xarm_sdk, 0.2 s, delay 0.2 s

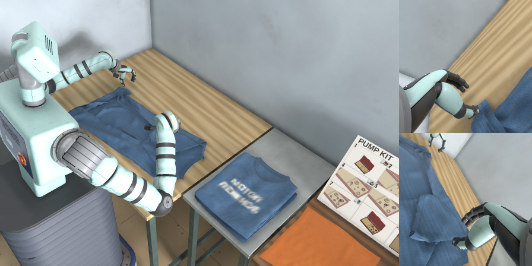R 480 -134 123, 8 3 -100, 86 50 9, 36, tips 13 15 104, 18 64 105, 4 64 105. L 584 339 78, 4 0 -100, -100 -1 -4, 43, tips 13 -11 104, 18 -67 105, 4 -67 106. Base. Camera -218 -955 1174, 52 50 -69, 72 -69 5
right.set_servo_cartesian([480.2, -133.7, 123.0, 174.8, 0.6, 119.7])
right.set_gripper_position(383)
right.move_thumb(12.6, 14.9, 104.0)
right.move_index(17.8, 63.8, 105.2)
right.move_middle(3.5, 63.8, 105.3)
left.set_servo_cartesian([583.8, 339.4, 78.3, -177.5, 0.1, -89.7])
left.set_gripper_position(455)
left.move_thumb(12.8, -11.5, 104.2)
left.move_index(17.9, -67.2, 105.3)
left.move_middle(3.6, -67.3, 105.6)
base.move(0.0, 0.0, 0.0)

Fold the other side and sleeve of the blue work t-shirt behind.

right.set_servo_cartesian([447.4, -118.0, 84.5, 178.4, 0.0, 130.9])
right.set_gripper_position(385)
right.move_thumb(12.7, 14.7, 104.0)
right.move_index(17.8, 63.9, 105.2)
left.set_servo_cartesian([586.1, 341.1, 71.1, -177.4, 0.1, -89.6])
left.set_gripper_position(456)
left.move_thumb(12.9, -11.3, 104.2)
left.move_index(17.9, -66.9, 105.3)
left.move_middle(3.7, -66.9, 105.5)
